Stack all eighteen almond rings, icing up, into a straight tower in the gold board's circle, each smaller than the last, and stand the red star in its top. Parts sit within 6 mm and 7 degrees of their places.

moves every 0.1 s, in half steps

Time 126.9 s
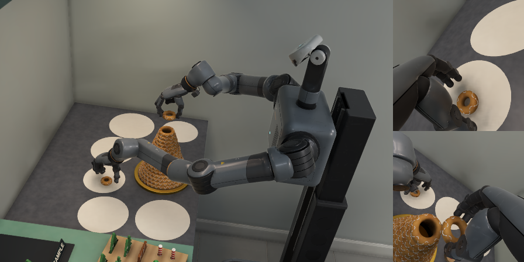C535 R496738612500600501401500515047t517515623i526579624m506579624r487542557e564733676 L440798589500600500582500443075t517499624i528408625m506408625r487460566e528732517

R495524450498486499500
R497522476
hold
R500502500
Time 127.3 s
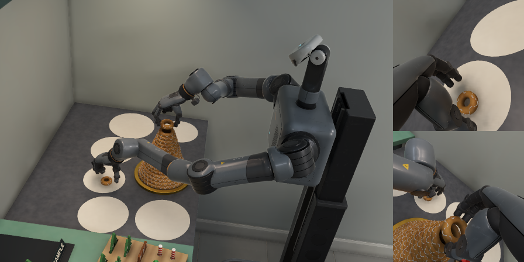C535 R495742605500600500400500509047t517515623i526579624m506579624r487542557e562734673 L441798589500600500582500443075t517499624i528408625m506408625r487460566e528732517

R502500501500498500500
hold
hold
R500504500 L495508503t500495500i500504500m500505500
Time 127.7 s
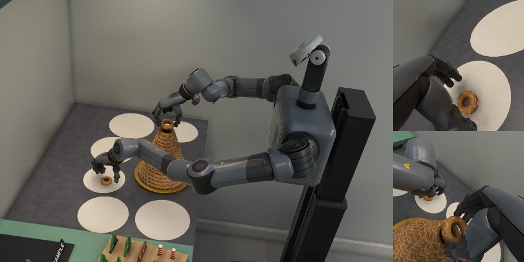C535 R495742605500600500400500508047t517515623i526579624m506579624r487542557e562734673 L441798589500600500582500443075t517499624i528408625m506408625r487460566e528732517

R500508500 L492518504
R502512501501500503500 L495524503t500495500i500504500m500505500
R502514501 L497524501t500496500i500504500m500504500
R503514499 L500520500i500504500
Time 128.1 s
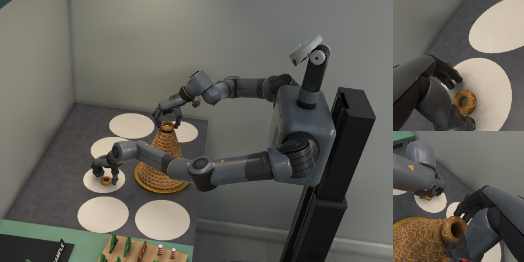C535 R495744605499600501400499508047t517515623i526579624m506579624r487542557e563735674 L439802590500600500582500443064t517493624i527413625m506414625r487460566e529733522

R501514498 L501516498t500496500i500501500
R500512500 L501512498t500499500i500501500
R500508500 L502508501501500498500t500497500i500502500m500502500
L502506501t500501500i500501500m500500501
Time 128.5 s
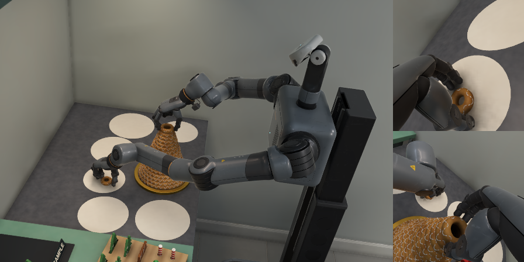C535 R496747605499600501400499508047t517515623i526579624m506579624r487542557e564736674 L439804589500600500582501443059t517490624i527415625m506415624r487460566e530734524

Li500501500
Lt500501500i500501500
hold
Rt500510499i500494500m500495499 Lt500497500i500502500m500503500
Rt500503500i500498500m500498500 Lt500492500i499508500m500508500
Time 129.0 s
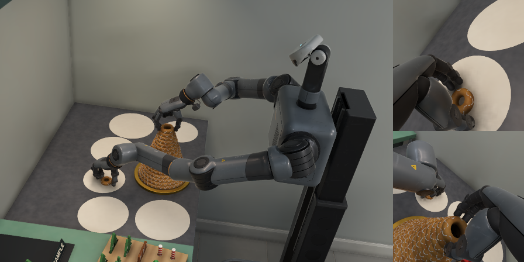C535 R496747605499600501400499508048t517515623i527579625m506580624r487542557e564736674 L439804589499600501582501443058t517490624i527416625m506416625r487460566e530734524

Rt500499500i500501500m500501500 Lt500488500i499512500m500512500
Rt500499500 Lt500489500i499512500m500512500
Rt500499500i500502500m500502500 Lt500498500i500502500m500501500
Rt500498500i500502500m500503500 Lt501494499i500502499m500501499r500500498
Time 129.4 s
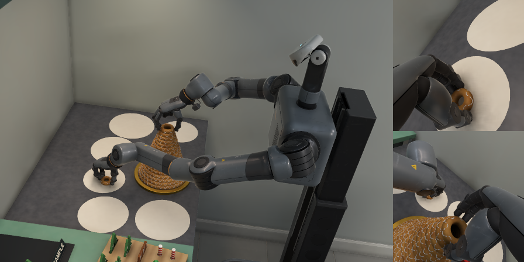C535 R496747605499600501400499508051t516513623i527581625m506581624r487542557e564736674 L439804590500600501582501443040t516482624i526426625m506425625r487460566e530733524

Rt500494500i501506500m500506500r500499501 Lt501489498i500503499m500504498r500500497
Rt500493500i501506500m500506500r500499505 Lt501488498r500500497
Rr500499505 Lt501487498i500506499m500508498r500500497
Rr500499506 Li500507499r500500497
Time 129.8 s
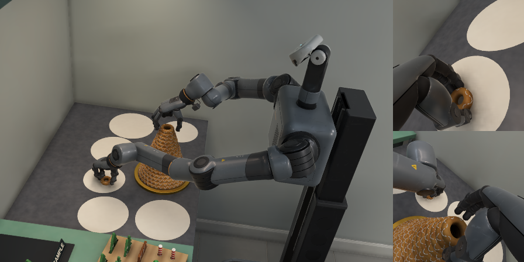C535 R496747605499600501400499508064t516507623i527587625m506587624r487541561e564736674 L439804590500600501582500443039t517480623i526426624m506425624r487460563e530733524

R500498500r500499505 L501504498r500500497
R500490500 L501494498r500500497
R499478504498500499500r500500502 L501478498
R498464514 L502454501r500499498
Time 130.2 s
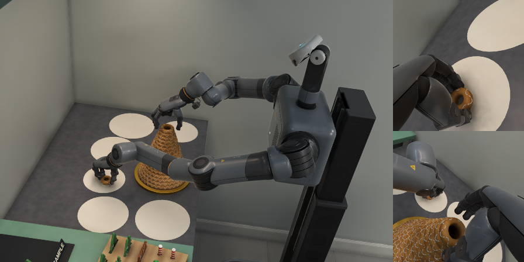C535 R495745605499600500400499508065t516506623i527588625m506588624r487540566e564736674 L439803589501600500582500443038t517480623i526427624m506425624r487460559e529733523

R497458530500502500500 L508434502
R493468561e524480531 L521420507e487472448
R490488585500502500500e548484542 L536412511t500488498r500499498e487470441
R490514593 L546408514e491472447
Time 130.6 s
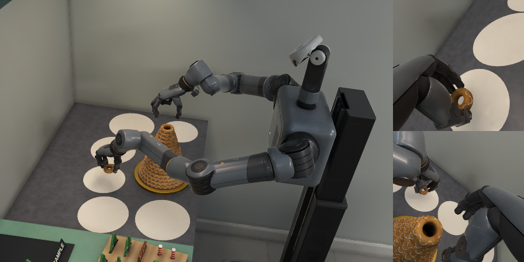C535 R493739619499600500400499509065t516506623i527588625m506588624r487540566e572732682 L445784591500600500582500443038t516480623i526427624m506425624r487458557e526727509

R490536591500502500500 L552408516500500500500e493472456
R491556581 L552408516
R492572567500502500500 L552410516
R493582556500502500500 L552412516
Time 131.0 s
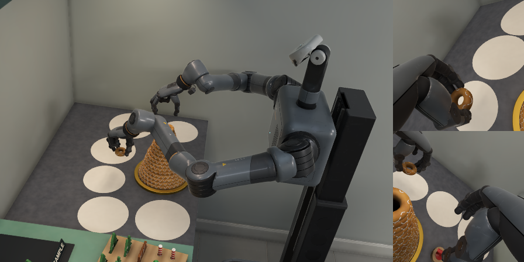C535 R492750634500600500401500510065t516506623i527588625m506588624r487540566e583734686 L455767594500600500582501443038t516480623i526427624m506425624r487458556e525722504

R494588553500504500500 L553410517
R495590549 L553410519
R495590549 L555410517e494462494
R496582541500502500500 L559416519e492458500
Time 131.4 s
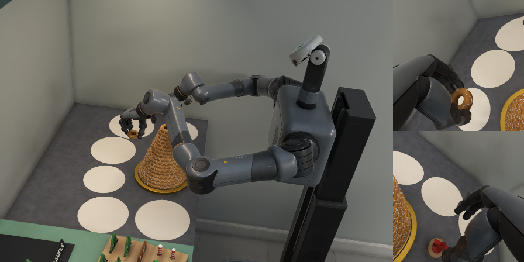C535 R490769645500600499401500512065t516506623i527588625m506588624r487540566e593738687 L466748598500600500582501443038t516480623i526427624m506425624r487458556e524716501

R497574530 L567422521
R498558518 L578440525
R501542511 L588460528
R501520504 L586486527
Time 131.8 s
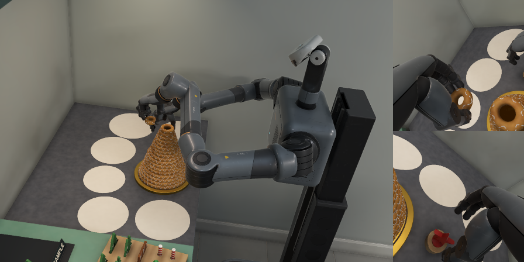C535 R490782650500600499401500512065t516506623i527588625m506588624r487540566e596742686 L483735602500600500582500443038t516480623i526427624m506425624r487458556e524710501

L578502525
L555518517
L532524510
L513518504
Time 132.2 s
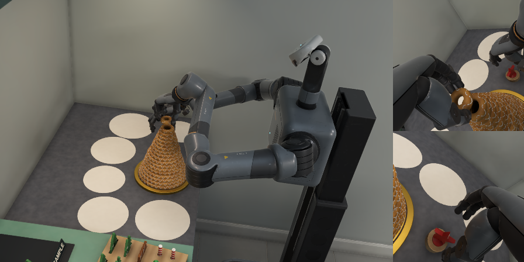C535 R490783650500600499401500513065t516506623i527588625m506588624r487540566e597742686 L496739606500600500582500443038t516480623i526427624m506425624r487458556e524713503

hold
R500500500
L500500500
R500502500t501503500i500497500m500497500
R497510501t501509500i499492500m500492500 L500504500
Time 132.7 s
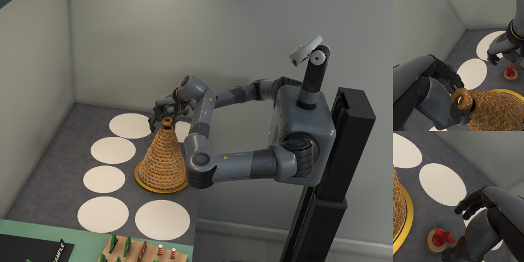C535 R490783650500600499401500513064t516506623i527587625m506587624r487540566e597742686 L496739607500600500582500443038t516480623i526427624m506425624r487458556e524713503

R496522501t500512500i499488500m500488500 L502508501497500501500
R496530501t500503500i500499500m500499500 L502512501
R497534501t500507500i500497500m500497500r500500498 L502514501
R502538501t500502500i500497500m500496500r500500501 L503516499499500502500
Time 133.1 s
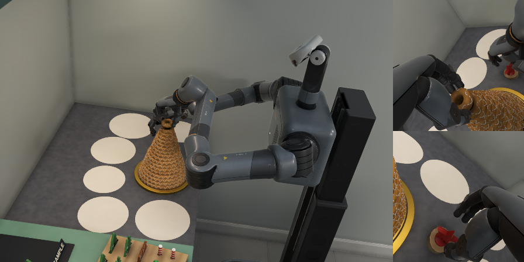C535 R489789651500600499401500513049t517515624i527580625m506580624r487540566e597744685 L496741607500600499582500443038t516480623i526427624m506425624r487458556e524714503

R503538499t500503500m500495500r500500501 L501514498
R500530500t500502500i500498500m500499500r500500501 L500512500
R500522500t500508499i500496499m500497499r500500498 L500508500
R500514500t500501500i500499500m500499500r500500499
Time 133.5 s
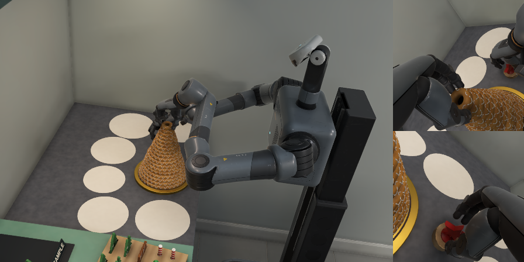C535 R489795651500600500401500513039t517520623i526575625m506576624r487540566e597747683 L496744607499600499582500443038t516480623i526427624m506425624r487458556e524715503

Rt500498500r500500501
hold
Rr500500501
Rt500502500i500497500m500497500 L500500500t501491499i500504500m500506499r500499500
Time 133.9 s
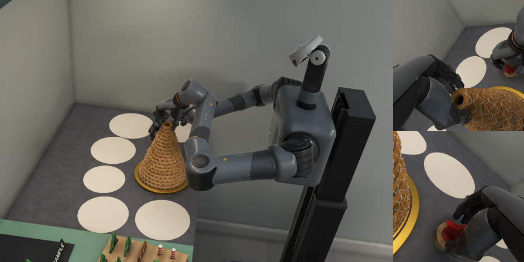C535 R489796651500600499401500513040t517519623i526575625m506575624r487540567e598747683 L496744607499600499582500443038t516480623i526427624m506425624r487458556e524715503

Rt500505500i499495500m500495500 Lt500497500i500501500m500502500r500499500
Ri499495500m500495500 Lt500501500i500499500m500499500r500501500
Rt500504500i499495500m500495500 Lt500501500m500499500r500501500
Rt500504500i499494500m500495500 Lt500501500i500498500m500498500
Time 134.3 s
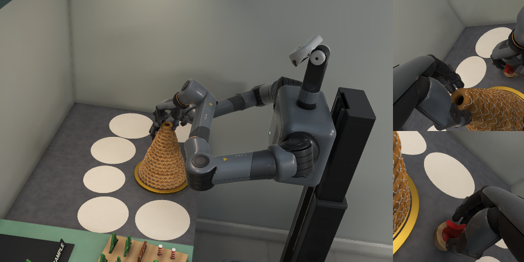C535 R489796651500600499401500513029t517523623i526569625m506569624r487540567e598747683 L496744607499600499582500443041t516482624i526426625m506424624r487458556e524715503

Ri499494500m500495500 Lt500502500i500497500m500498500
Rt500504500i499494500m500495500 Lt500506500i501494500m500494500r500500502
Rt500504500i499494500m500495500 Lt501507500i501493500m500493500r500501505
Rt500504500i499494500m500495500 Lm500496500r500500506
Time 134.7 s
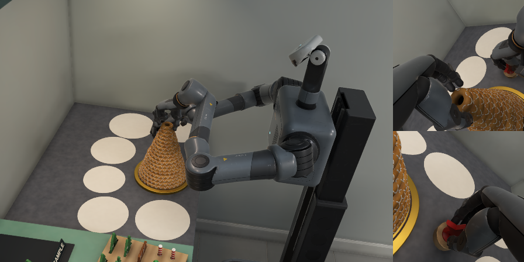C535 R489796651500600499401500513018t517528624i525562625m506563625r487540567e598747683 L496744607499600499582500443052t516487624i527420625m506418624r487459558e524715503

Rt500504500i499494500m500495500 Li500497500r500501506
Rt500504500i499494500m500495500 Lr500501505
Rt500504500i499493499m500495500 Lr500501504
Rt500505500m500495500
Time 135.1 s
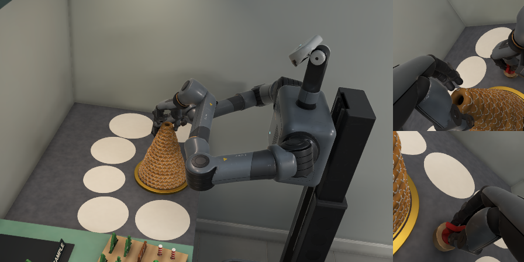C535 R489796651500600499401500513008t517531624i524555625m506557625r487540567e598747683 L496744607499600499582500443056t517490624i527417625m506417624r487460566e524715503

Rt500501500i500498500m500499500
Rt501507498i500496499m500498499r500500499
Rt501512496i499494497m500496497r500500497
R500498500t501514496i499492497m500494497 L500498500
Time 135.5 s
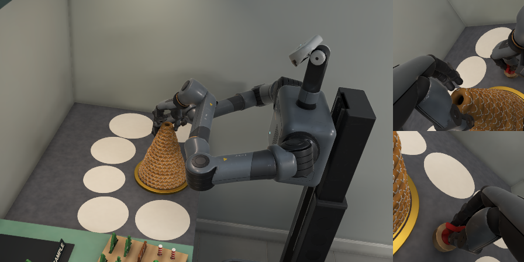C535 R489796651500600499401500513006t517532624i524554625m506556625r487540566e598747683 L496744607499600499582500443056t517490624i527417625m506417624r487460566e524715503

R500486500t501513496r500500497 L500488500501500498500
R501470498t502514496i499491497m500494497r500500497 L499474496503500497500e499482491
R501450496r500500497 L498460479e500476479
R500432494r500500497 L498454460e504482466
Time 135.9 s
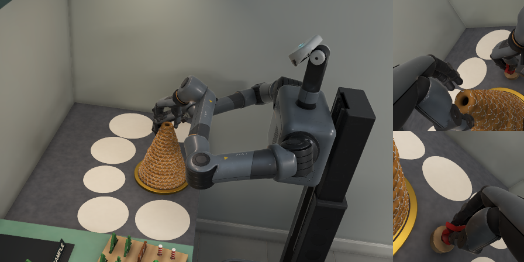C535 R489790651500600499401500513005t517533624i524554625m506555624r487540562e597745684 L496739605500600500582500443056t517490624i527417625m506417624r487460566e524712501

R502414482 L495464429
R504404468r500501497 L493478403
R504398459503498499500e467470511 L492486391
R506398456 L492488391
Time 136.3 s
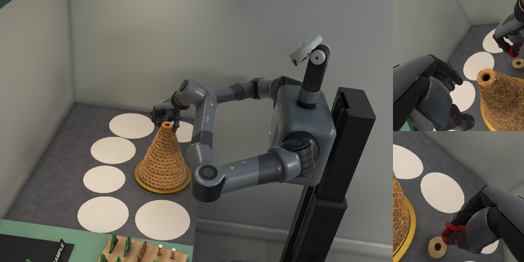C535 R490770645500600500401500512005t517533624i524554625m506555624r487541558e592739686 L495733587500600501582500443056t517490624i527417625m506417624r487460566e529712485

R506400456r500501498 L492490399
R506400454498498499500 L493492410
R506400454 L494494431e539488443
R506400456500498500500 L497496451e529486461
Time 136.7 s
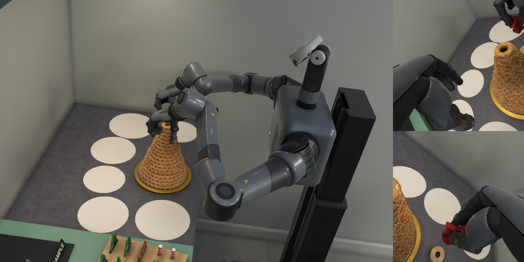C535 R491749635500600500401500511005t517533624i524554625m506555624r487542556e582734686 L493732567500600501582500443056t517490624i527417625m506417624r487460566e538710469

R504402453 L498498474
R506406447501498498500
R508416433
R509432423500498500500e434452475
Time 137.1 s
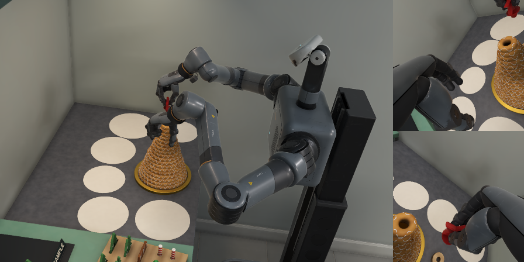C535 R493729623500600500400500510005t517533624i524554625m506555624r487542556e567728681 L493731564501600500582500443056t517490624i527417625m506417624r487460566e540709466

R512462416e446446479 L500500500499500502500
R513492418500498500500e459452483
R508516440e476476488
R504526466e490496493
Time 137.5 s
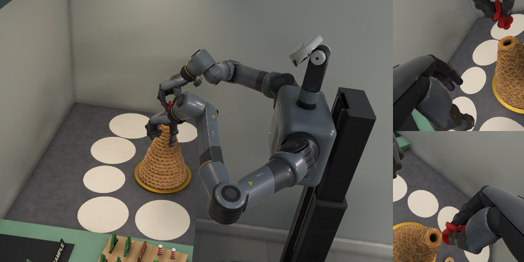C535 R495725607500600501400500509005t517533624i524554625m506555624r487542556e558718677 L493731564500600500582500443056t517490624i527417625m506417624r487460566e540709466

R502520486
hold
R500500500
hold
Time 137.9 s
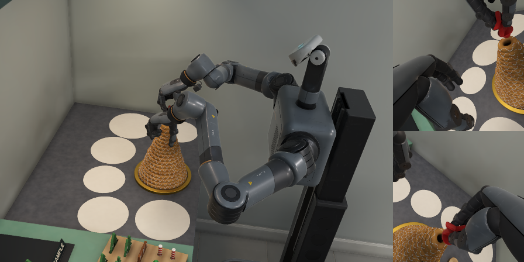C535 R495728605500600500400500508005t517533624i524554625m506555624r487542556e558719677 L493731564500600500582500443056t517490624i527417625m506417624r487460566e540709466

hold
R500506500497500503500
R500510500496500505500
R499514502498500508500
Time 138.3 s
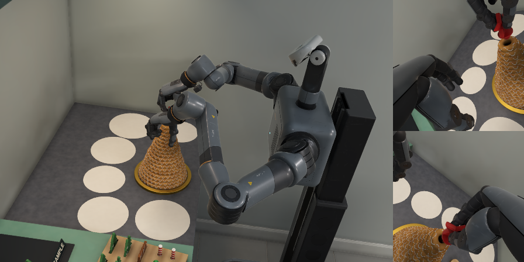C535 R495729605498600499400498508005t517533624i524554625m506555624r487542556e559720677 L493731564500600500582500443056t517490624i527417625m506417624r487460566e540709466

R497518501498500508500
R498522499498500508500
R501522498498500506500
R500518500499500504500
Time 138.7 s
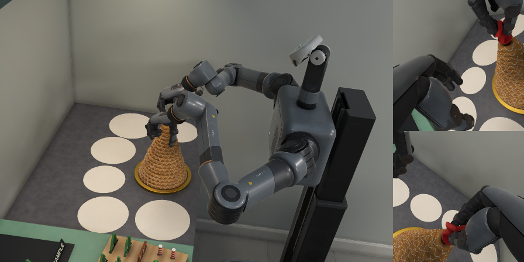C535 R495733605493600497401493508005t517533624i524554625m506555624r487542556e562723679 L493731564500600500582500443056t517490624i527417625m506417624r487460566e540709466

R499516502
R500514500
R500510500
R500506500
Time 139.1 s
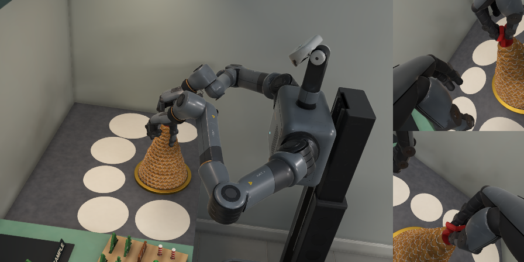C535 R494736605492600497401493508005t517533624i524554625m506555624r487542556e563724679 L493731564500600500582500443056t517490624i527417625m506417624r487460566e540709466

hold
hold
Rt501510497i499493497m500496498r500501500
Rt500503499i500498499m500499499r500501500
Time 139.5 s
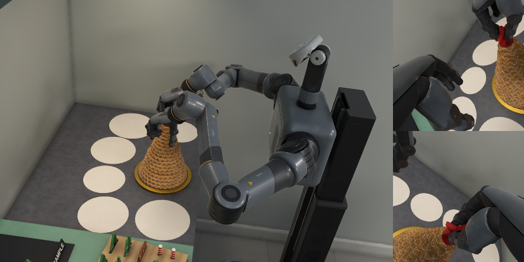C535 R494737605492600497401493509005t517533624i524554625m506555624r486542556e563724679 L493731564500600500582500443056t517490624i527417625m506417624r487460566e540709466

Rt500499500i500501500m500501500r500499500
Rt500499500i500501500m500501500r500499500
Rt500498500i500502500m500502500
Rt500498500i500502500m500502500
Rt500494500i501506500m500506500r500500502
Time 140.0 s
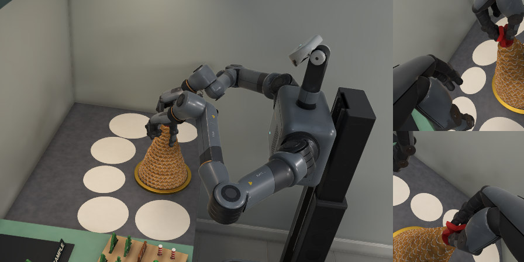C535 R494737605492600497401493509010t517530624i524557625m506558624r487542556e564724679 L493731564500600500582500443056t517490624i527417625m506417624r487460566e540709466

Rt500490500i501513500m500511500r500499505
Rt500486500i502516500m500515500r500499507
Rt500484500i502517499m500517500r500499506
Rt500485500i502517499m500517500r500499505
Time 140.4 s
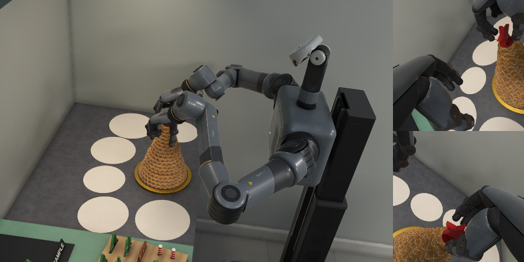C535 R494737605492600497401493509041t517516624i526574625m506574625r487541563e564724679 L493731564500600500582500443056t517490624i527417625m506417624r487460566e540709466

Rt500491500m500511500
Rt500497500r500500502
hold
R500496500
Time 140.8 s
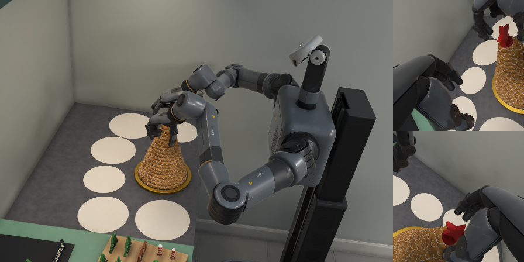C535 R494737605492600497401493509060t516508624i527585624m506585624r487540566e564724679 L493731564500600500582500443056t517490624i527417625m506417624r487460566e540709466

R501486498504500501500
R501474498506500500500
R500454500
R498438508503502499500
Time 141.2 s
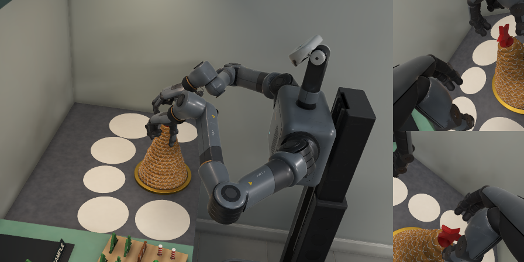C535 R494729605492600500401492508060t517508624i527585624m506585624r487540567e560720678 L493731564500600500582500443056t517490624i527417625m506417624r487460566e540709466

R491440537501510498500
R483452568501516498500
R476470591501522498500
R473484600499526496500
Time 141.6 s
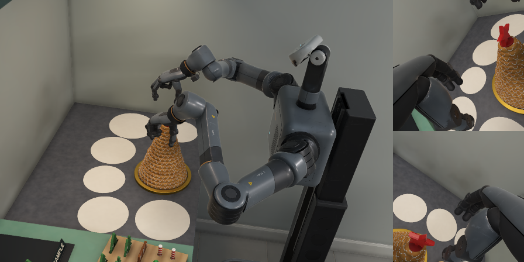C535 R491721617494600501402494519060t517508624i527585624m506585624r487540567e562717681 L493731564500600500582500443056t517490624i527417625m506417624r487460566e540709466

R472490602499528496500
R473492600499528496500e529482522
R474490595499526496500
R478492583499524497500
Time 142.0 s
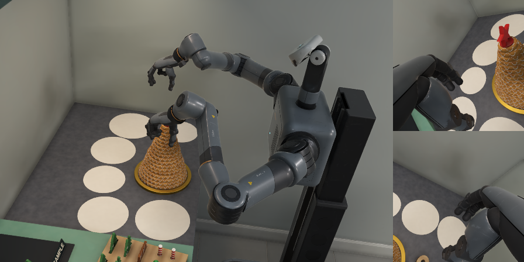C535 R485718639498600500408498538060t517508624i527585624m506585624r487540567e568714685 L493731564500600500582500443056t517490624i527417625m506417624r487460566e540709466

R482496564501518498500
R488496544501512498500
R493496523
R498498506502502501500
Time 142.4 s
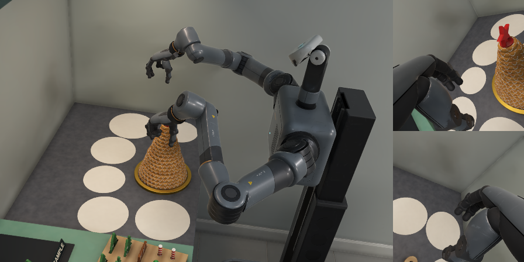C535 R482718649499600500412499547060t517508624i527585624m506585624r487540567e570712686 L493731564500600500582500443056t517490624i527417625m506417624r487460566e540709466

hold
hold
hold
hold
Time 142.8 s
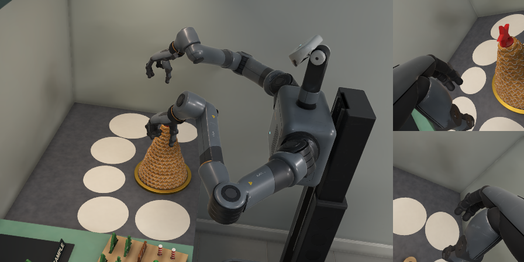C535 R482718649499600501412499547060t517508624i527585624m506585624r487540567e570712686 L493731564500600500582500443056t517490624i527417625m506417624r487460566e540709466

hold
hold
hold
hold
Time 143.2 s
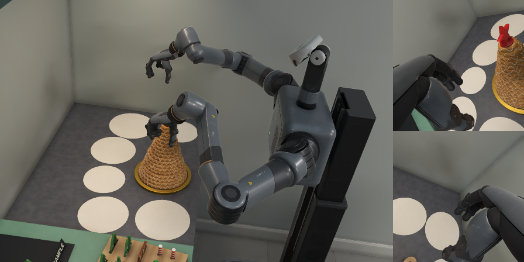C535 R482718649499600501412499547060t517508624i527585624m506585624r487540567e570712686 L493731564500600500582500443056t517490624i527417625m506417624r487460566e540709466

hold
hold
hold
hold
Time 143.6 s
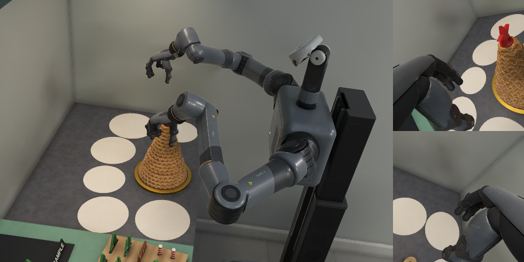C535 R482718649499600501412499547060t517508624i527585624m506585624r487540567e570712686 L493731564500600500582500443056t517490624i527417625m506417624r487460566e540709466

done
